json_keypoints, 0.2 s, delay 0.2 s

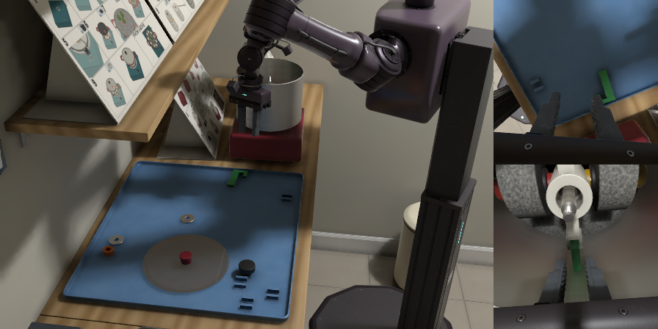R 561 18 235, 29 14 -95, -42 91 1, 22. L 404 255 211, -5 13 -99, 99 -11 -7, 37. Base. Camera -370 1515 1008, 45 -72 -52, -85 -53 1
{"right": {"points": [525.5, 1.1, 348.2, 569.5, -1.0, 234.5, 551.6, 37.2, 234.8]}, "left": {"points": [410.1, 239.1, 329.4, 431.8, 251.8, 208.7, 375.6, 257.8, 212.5]}, "base": [0.0, 0.0, 0.000]}

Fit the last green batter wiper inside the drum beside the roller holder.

{"right": {"points": [513.9, -3.2, 413.1, 557.9, -5.3, 299.5, 540.0, 32.9, 299.7]}, "left": {"points": [454.3, 215.3, 232.3, 472.8, 248.2, 114.9, 417.0, 238.3, 117.1]}, "base": [-0.1, 0.0, 0.000]}
